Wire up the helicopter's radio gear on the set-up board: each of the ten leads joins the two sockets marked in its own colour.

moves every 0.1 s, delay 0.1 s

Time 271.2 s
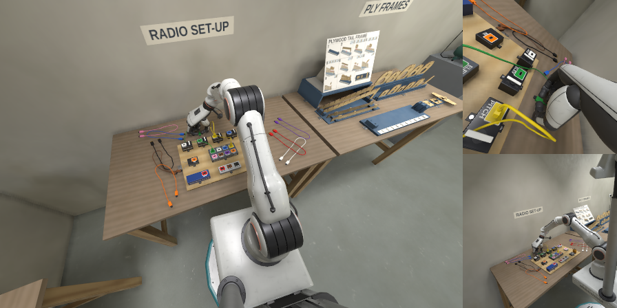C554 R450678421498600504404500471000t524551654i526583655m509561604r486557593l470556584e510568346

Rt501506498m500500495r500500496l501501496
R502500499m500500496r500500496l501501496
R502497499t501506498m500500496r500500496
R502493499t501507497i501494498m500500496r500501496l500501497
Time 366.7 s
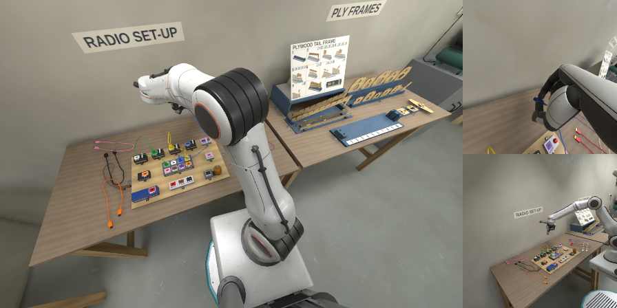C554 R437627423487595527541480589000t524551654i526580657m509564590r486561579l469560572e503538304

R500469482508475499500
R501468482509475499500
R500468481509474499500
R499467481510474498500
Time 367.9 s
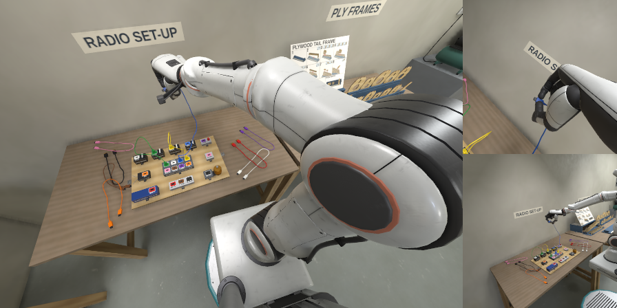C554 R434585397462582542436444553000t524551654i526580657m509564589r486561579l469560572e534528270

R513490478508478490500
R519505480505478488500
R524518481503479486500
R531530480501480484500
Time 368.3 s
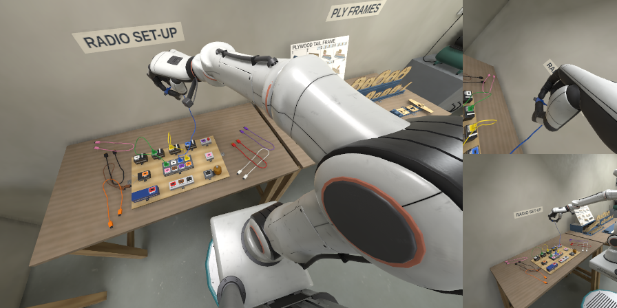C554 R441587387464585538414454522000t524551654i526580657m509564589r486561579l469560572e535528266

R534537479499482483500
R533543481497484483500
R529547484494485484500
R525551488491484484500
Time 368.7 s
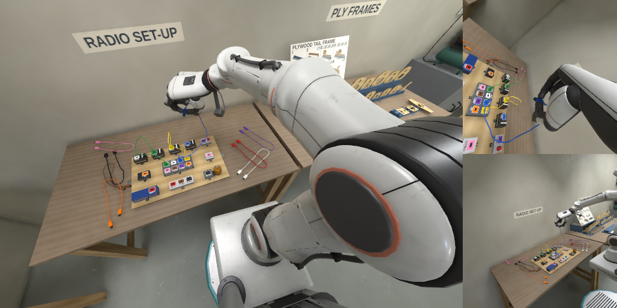C554 R456606377477593529403476498000t524551654i526580657m509564589r486561579l469560572e533528269

R521554492490484485500
R516554495489485486500
R513552495488486488500
R511550496488487490500
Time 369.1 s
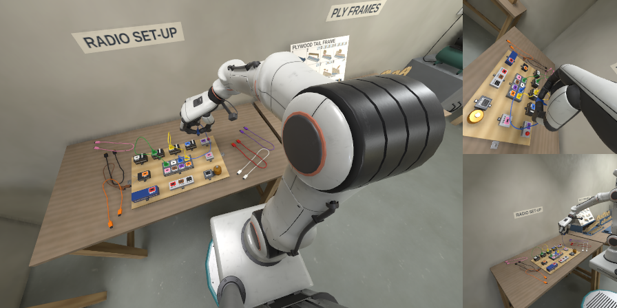C554 R463627373490599513402493479000t524551654i526580657m509564589r486561579l469560572e529528281

R510549496489489491500
R510548496489491492500
R510547495489494494500
R511547495489498495500
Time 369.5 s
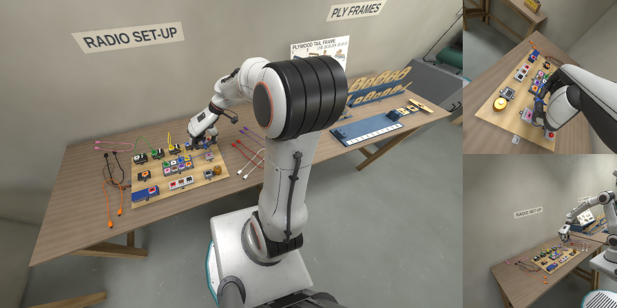C554 R469649370502600495407500464000t524551654i526580657m509564589r486561579l469560572e523533302

R511544496490501496500
R509534496492502498500
R506522497496501499500
R503510498499501499500
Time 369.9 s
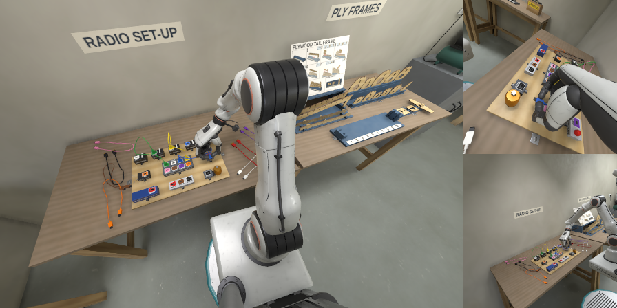C554 R473666367507598480406500465000t524551654i526580657m509564589r486561579l469560572e519540318

Rt502508497i501493497m500500499
Rt502507497i501494497
Rt502504498i501496498
Rm500500501l500499501
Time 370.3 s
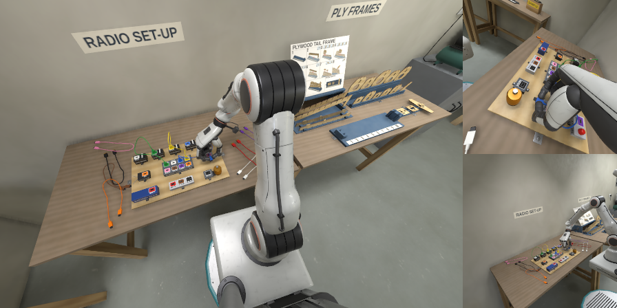C554 R473668367508598479406500465000t525551654i526580657m510564589r486561579l469560572e519541320

R500504500t500503499i500497498m500499502r500500501
R499509501m500499503r500499502l501499502
R499510500m500499503r500499502l501499502
R500508499r500499502l501499502
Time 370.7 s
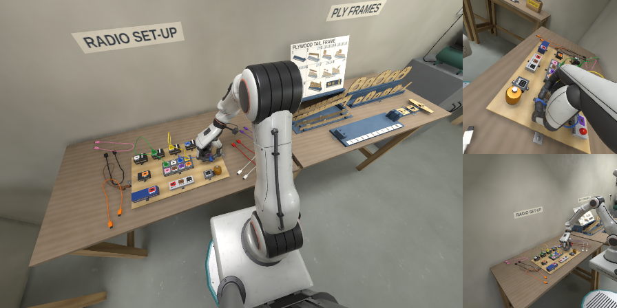C554 R473671368508598479406500465000t525551655i526580657m510563591r486560581l469559574e519542321

R500506500m500500502
R500505501r500500501l501500501
R500504502m500500502r500500501l501500501
R500504503i500496499m500500501
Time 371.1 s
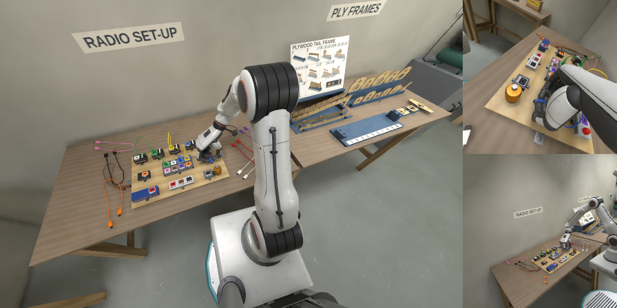C554 R472673368508598479406500465000t526551654i526581656m510563593r486559583l469558575e518543323

R500504502t499504499i501495499m500500499r499500499l500500499
R500505501i501495498m500501497r499501498l500501498
R500506500t498505499i501494498m500501497r500501497
Rm500501497l500501498
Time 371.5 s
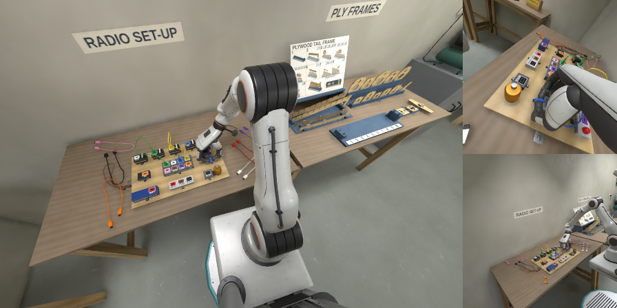C554 R472674369508598480406500465000t527551653i526580656m510564591r486560581l469559574e518544324

Rt498506499i501494498r500501498
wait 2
R501504500t498505499i501495498m500500501r499500500l500500501
R501503500t498502500i500498499m499498506r500500504l501498505
R501502501t497499501i499502500m499498512r501495508l502497510
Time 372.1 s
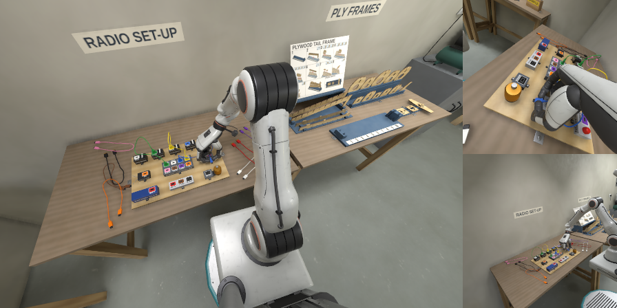C554 R472674369508598480406500465000t527551653i526581656m510564590r485561580l468559573e518544324

Rt497498501i499503500m499501510r500498507l501498506
R501503502t497498502i499503501m500497506
R501503502i500502500m500499505r500500503l500500503
Rt497498501i500501500m500500504r500500503l501499504
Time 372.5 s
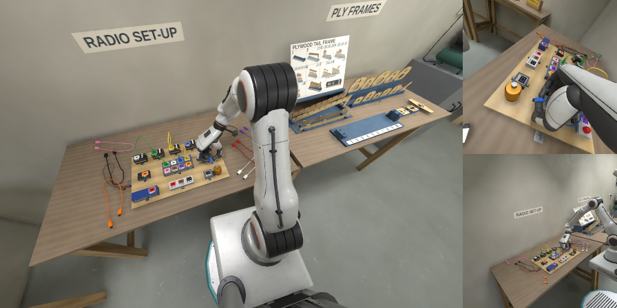C554 R473675369508598480406500465001t526550654i525584657m509561602r486558588l469556581e518544324

Rm500501503r500500503
Rm500501502r500500503
Rt496499501m500501501
Rr500499502
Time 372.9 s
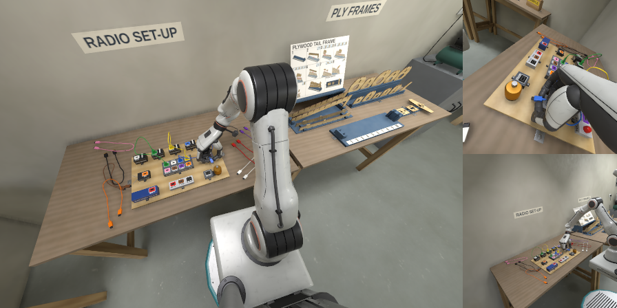C554 R473675369508598480406500465002t526549654i526585656m509561605r486558592l470555584e518544324

hold
hold
Rt496496500i499501500
Ri499502500
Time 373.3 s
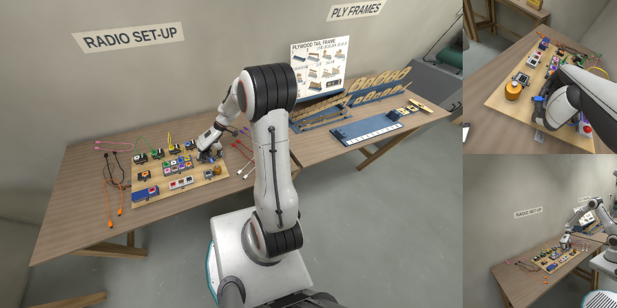C554 R473675369508598480406500465003t525550655i526585656m509562605r486557594l470555585e518544324

R500500501499499500500t496495500
R500498501497498499500
R501497500495497497500t496497501i499501501
R502496499494497496500
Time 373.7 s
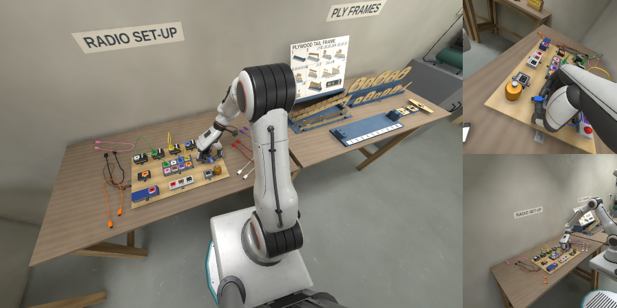C554 R473675369510597477407501464007t524546655i525587657m509562606r486557594l470555585e517546326

R502496499494497497500i500499500
R502497499496498498500
Rt499501499
Rt500501499
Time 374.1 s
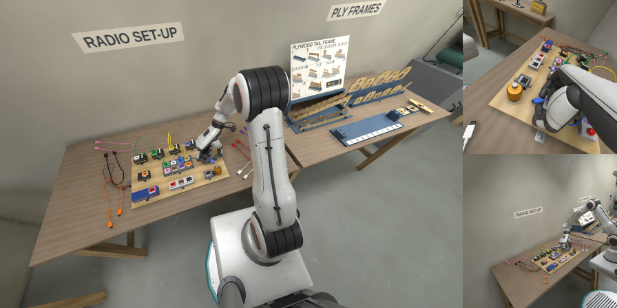C554 R474674368514595471408502460008t522545656i525586657m509562606r486557594l470555585e516548328

Rt501502499
hold
R500499499500499500500t501502499
R500499499501495500500t501502499
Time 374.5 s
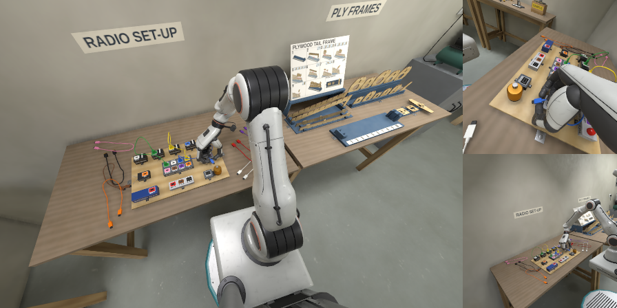C554 R474674368514595471408502460007t523546655i525586657m509562606r486557594l470555585e516548328

R501500499502491499500t501502499
R501500498502489499500t501502500
R501499498501489499500
R501500498501489499500t501502500
